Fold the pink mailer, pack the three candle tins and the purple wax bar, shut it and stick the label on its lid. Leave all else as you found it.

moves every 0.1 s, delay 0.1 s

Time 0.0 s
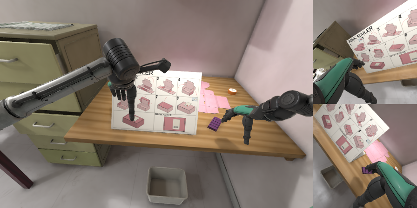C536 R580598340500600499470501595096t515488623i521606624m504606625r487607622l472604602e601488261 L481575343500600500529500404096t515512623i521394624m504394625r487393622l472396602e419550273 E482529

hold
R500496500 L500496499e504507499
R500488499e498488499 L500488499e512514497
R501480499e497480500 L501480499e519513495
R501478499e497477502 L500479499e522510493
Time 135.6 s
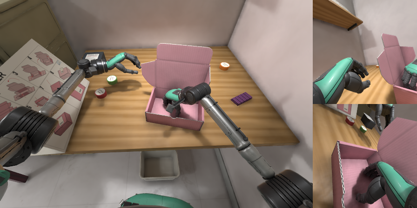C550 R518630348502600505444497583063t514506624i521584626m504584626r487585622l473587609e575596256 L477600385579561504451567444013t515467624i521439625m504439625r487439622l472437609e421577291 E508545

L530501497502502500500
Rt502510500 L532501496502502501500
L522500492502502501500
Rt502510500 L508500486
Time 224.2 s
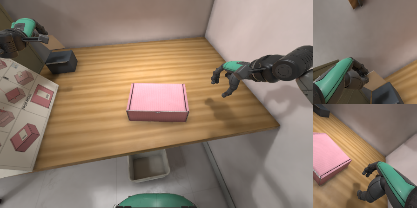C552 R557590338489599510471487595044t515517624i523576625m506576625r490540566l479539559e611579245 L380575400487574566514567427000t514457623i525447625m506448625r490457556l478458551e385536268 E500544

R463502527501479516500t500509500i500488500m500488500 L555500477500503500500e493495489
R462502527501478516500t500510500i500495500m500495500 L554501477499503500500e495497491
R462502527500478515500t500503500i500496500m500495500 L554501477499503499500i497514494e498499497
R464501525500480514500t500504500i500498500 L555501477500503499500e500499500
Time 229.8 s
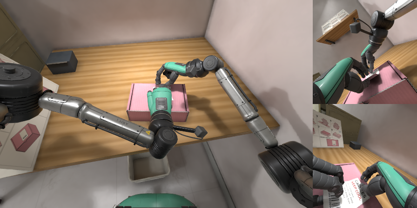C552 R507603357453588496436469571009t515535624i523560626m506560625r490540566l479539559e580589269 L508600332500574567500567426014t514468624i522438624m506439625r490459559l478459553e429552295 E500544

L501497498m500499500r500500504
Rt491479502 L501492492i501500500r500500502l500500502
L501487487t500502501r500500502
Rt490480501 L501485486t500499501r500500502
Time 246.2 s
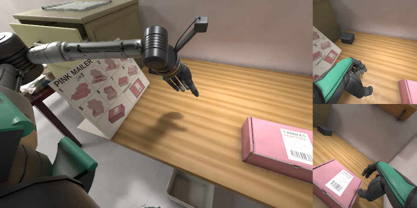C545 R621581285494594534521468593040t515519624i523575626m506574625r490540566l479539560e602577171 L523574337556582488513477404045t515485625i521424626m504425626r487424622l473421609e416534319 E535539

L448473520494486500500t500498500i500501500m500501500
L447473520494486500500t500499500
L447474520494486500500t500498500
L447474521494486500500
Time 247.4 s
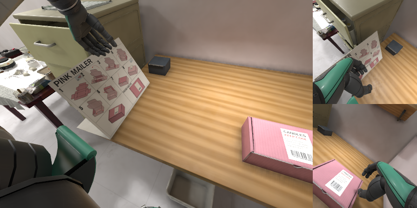C545 R621580285494594534521468593040t515519624i523575626m506574625r490540566l479539560e602577172 L456546365560580503563454438040t515481624i521426626m504426626r487425622l473423609e391538295 E535539

L446502527495487500500e499500499
L447507529495488500500e501500501
L451518530497491501500
L459526529499495501500
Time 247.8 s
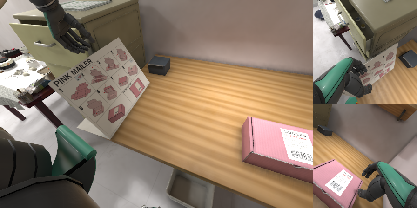C545 R621580285494594534521468593040t515519624i523575626m506574625r490540566l479539560e602577171 L436547376560580507572450452039t515481624i521426626m504426626r487425622l473423609e391538294 E535539

L476519519
L492507507
L500501501
hold
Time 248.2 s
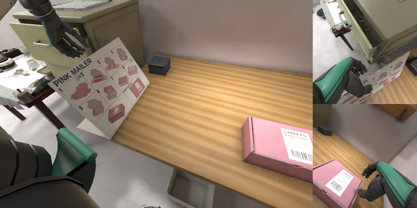C545 R621580285494594534521468593040t515519624i523575626m506574625r490540566l479539560e602577171 L425554384560580508574449456039t515481624i521426626m504426626r487425622l473423609e391538294 E535539

L501502500t500497500i500503500m500503500r500503500l500502500
L501512503t500495500i500506500m500505500r500506500l500504500
L502522505m500505500l500504500
L505525503t499496500i500506500m500506500r500506500l500504500
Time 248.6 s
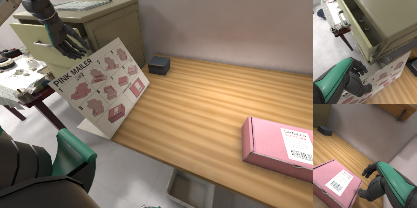C545 R621580285494594534521468593040t515519624i523575626m506574625r490540566l479539560e602577171 L426557384559580508574450456032t516477624i521430626m504430626r487429622l473426609e391538294 E535539

L508523500t499496500i500506500m500506500r500506500l500505500
L507516498t500496500i500506500m500506500r500506500l500505500
L504510498t500496500i500506500m500506500r500506500l500505500
L502504499t500496500i500506500m500506500r500506500l500505500
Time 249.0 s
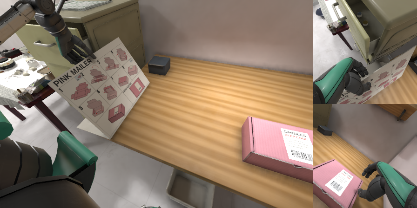C545 R621580285494594534521468593040t515519624i523575626m506574625r490540566l479539560e602577171 L428566384559580508574450456020t515473624i521437626m504437626r487437622l472432609e390539292 E535539

Lt500496500i500506500m500506500r500506500l500505500
Lt500496500i500506500m500506500r500506500l500505500
Lt500495500i500506500m500506500r500506500l500506500
Lt500495500i500506500m500506500r500506500l500506500
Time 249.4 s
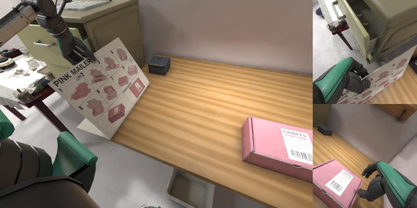C545 R621580285494594534521468593040t515519624i523575626m506574625r490540566l479539560e602577171 L429566384559580508574450456008t515468624i521445626m504445626r487444622l472438609e390539291 E535539

Lt500495500l500506500
Lt500495500l500506500
Lt500495498i499506498m500502499r500504499l500507500
L500500500t501484494i499511496m500504497l501506500
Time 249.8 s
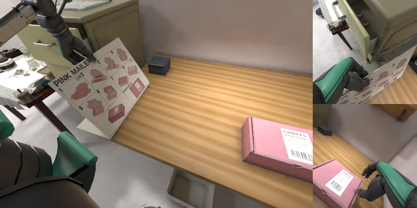C545 R621580285494594534521468593040t515519624i523575626m506574625r490540566l479539560e602577171 L429566384559580508574450456001t515464625i521448626m504449626r487449622l472446610e390539291 E535539

Lt503475489i498516493m500507496r500503500
Lt503473487i498517492m500507496
Lt503473488m501507497r501504498
L501499499i501517492r501505497
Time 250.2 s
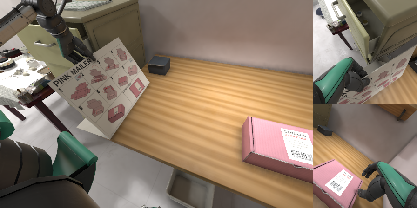C545 R621580285494594534521468593040t515519624i523575626m506574625r490540566l479539560e602577171 L429566384559580508574450456000t516462624i520449626m504450625r487452622l473451610e390539291 E535539

L508493496501500503500
L517486493503500507500t501473488r501504498
L521480491504500509500
L522477490503500509500
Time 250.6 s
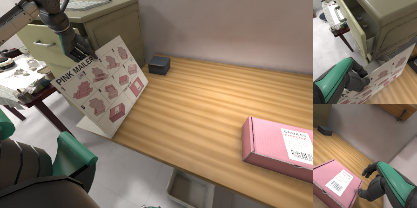C545 R621580285494594534521468593040t515519624i523575626m506574625r490540566l479539560e602577171 L433563383554584511577456454000t516462624i520449626m505451625r487453621l473451610e390538292 E535539

L525477488503503507500
L529479486502506505500
L532484484501511503500
L533489483501516502500
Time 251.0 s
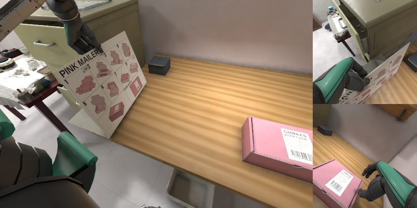C545 R621580285494594534521468593040t515519624i523575626m506574625r490540566l479539560e602577171 L444555377546588511578466448000t516462624i520449626m505451625r488455621l473451610e392537296 E535539

L532494483501518501500
L530496484501518500500
L528497485500519500500t500474488i499519492r501501500
L527498486500519500500
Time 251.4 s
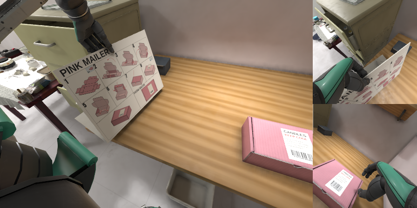C545 R621580285494594534521468593040t515519624i523575626m506574625r490540566l479539560e602577171 L457553370546589501563468430000t516462624i520449626m505451625r488455621l473451610e393536297 E535539

L528498486500519500500
L529497485500518500500i498517493r500502499
L529497485500518500500
L529498485500518500500
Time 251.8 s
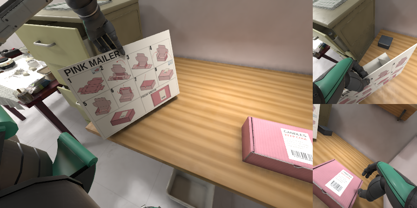C545 R621580285494594534521468593040t515519624i523575626m506574625r490540566l479539560e602577171 L469552363544589489542468415000t516463624i519450625m505451625r488453622l473451610e395535299 E535539

L529498485500519499500i501517493r501503498
L529498485500519499500i501518492m499506497
L529499485500518500500
L530500485499518500500i499517493r500501499
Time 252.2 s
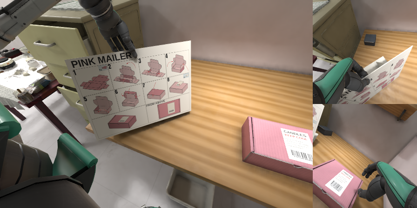C545 R621580285494594534521468593040t515519624i523575626m506574625r490540566l479539560e602577171 L481552356539589477517468407000t516463624i521450626m504451625r488454621l473451610e397534303 E535539

L531500485499518500500i497515493m501505497
L531500484499519499500e511493511
Re499497499 L530500484500519499500e512491511
L530500484500518500500i494513495m500506497
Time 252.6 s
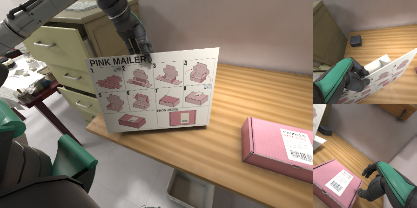C545 R621581285494594534521468593040t515519624i523575626m506574625r490540566l479539560e602577171 L492553350532589468495468406000t516463624i526450626m504451625r487452621l473451610e402533308 E535539

L530501484499518500500
L531500485499518500500
L531500485499518500500i497517493r501504498
Re501500500 L531500484499518499500e520492513
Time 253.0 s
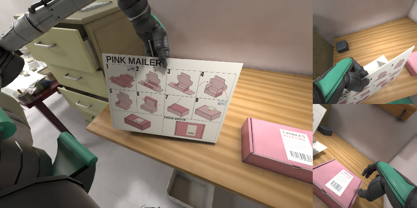C545 R621581285494594534521468593040t515519624i523575626m506574625r490540566l479539560e602577171 L506554343521589459467467411000t514462624i521449626m504450625r488453621l473451610e409531314 E535539

L530503486499515500500
L527505490499510500500
L517504494499505500500
hold
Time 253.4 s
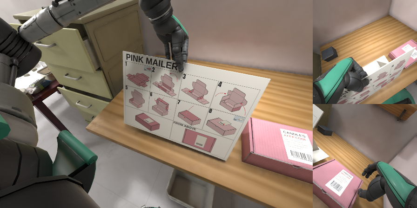C545 R621581285494594534521468593040t515519624i523575626m506574625r490540566l479539560e602577171 L518556337512588454451465420000t513462624i518450625m504450625r488452621l473451610e418528320 E535539

hold
Lt504473488i501517493
hold
hold
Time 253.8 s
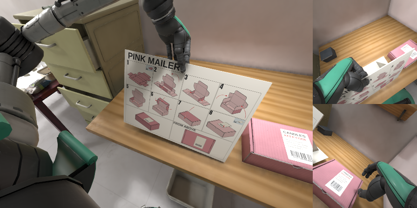C545 R621581285494594534521468593040t515519624i523575626m506574625r490540566l479539560e602577171 L518556337512588454451466420000t514463624i520450625m504451625r488453621l473451610e419528320 E535539

L500501497498500499500i499515494r500502499
L499503495496499497500
L499508498495499498500
L502511504494499499500i502517493r501503499
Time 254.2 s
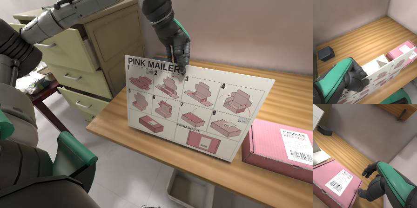C545 R621581285494594534521468593040t515519624i523575626m506574625r490540566l479539560e602577171 L518557336515586451450464421000t514463624i517450625m504451625r487453621l473451610e418528320 E535539

L507513514492500502500
L511514522490500504500
L512514525489500505500t503472487i499515493
L511513523490500504500
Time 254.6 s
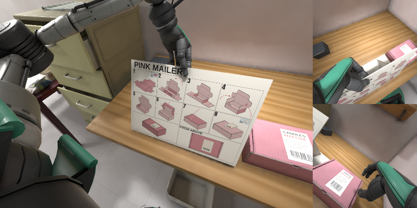C545 R621581285494594534521468593040t515519624i523575626m506574625r490540566l479539560e602577171 L521563342512580441452453426000t515463624i521450625m504451625r488452621l473451610e423530323 E535539

L508510518493500503500i498514494
L505507512495500502500i496511495
L502503506i498512494
Li501516493
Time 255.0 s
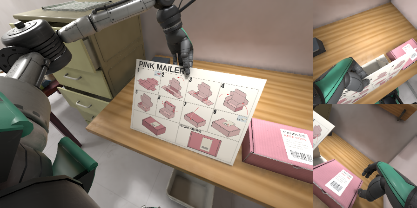C545 R621581285494594534521468593040t515519624i523575626m506574625r490540566l479539560e602577171 L524567349509574433454443431000t514463624i518450625m504451625r488452621l473451610e432531326 E535539

hold
Li499516494
hold
hold
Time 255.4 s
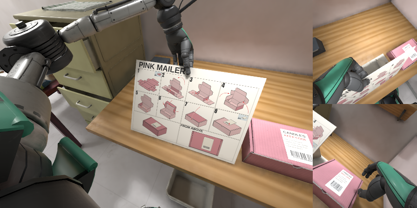C545 R621581285494594534521468593040t515519624i523575626m506574625r490540566l479539560e602577171 L524567349509574433454444431000t515463624i517450625m504451625r488452621l473451610e433531327 E535539

L501501502t501486495i503509497m500503499r500501499
L501501503t501500500i502500500m500500501r500499500
L502496504500500501500t500501500i500498501m500499500l500499500e505494501
L502488504t500501500i500498501m500498500r500498500l500498500
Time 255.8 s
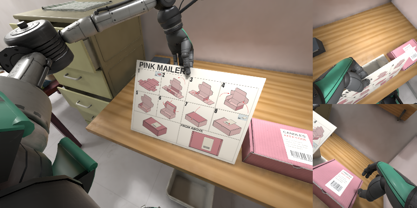C545 R621581285494594534521468593040t515519624i523575626m506574625r490540566l479539560e602577171 L525567350509574433455443431000t515465625i519450625m504450626r488452621l473451610e433531327 E535539

L503474506t500501499i500495501m500497499r500497500l500497500
L502463506t500502500i500495501m500497500r500497500l500496500
L496459501t500507500i500489499m500491500r500489500l500489500
L488463493t500512500i501486499m500485500r500485501l500482500
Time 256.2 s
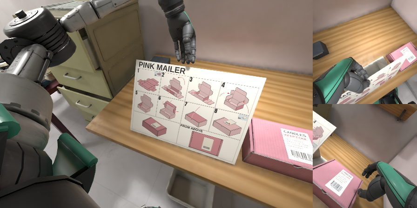C545 R621580285494594534521468593040t515519624i523575626m506574625r490540566l479539560e602577171 L525555352508574433455443431006t515467624i519444627m504447625r488449621l473447609e437526327 E535539

L480469486503500498500t500515500i502483500m501487499r500482500l500480500
L475474481507500497500t500517500i502483500m501485500r500482500l500485500
L471481477509500496500t500518500i501483499m500483500r500481500l500482499e461500485
L469486475511500495500t500517500i501484499m500482500r500485501l500483499e457502481
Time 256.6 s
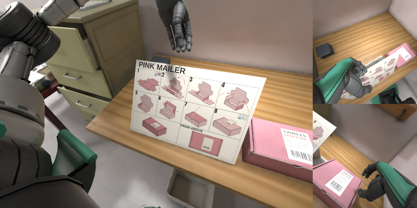C545 R621580285494594534521468593040t515519624i523575626m506574625r490540566l479539560e602577171 L517543346511578439453450427044t515485624i520424626m504428625r488426621l473424610e430524324 E535539

L469490473512500494500t500510500m500486500r500487500
L471491474511500495500t500503500
L482495484506501497500t500499500l500499500
L494498495
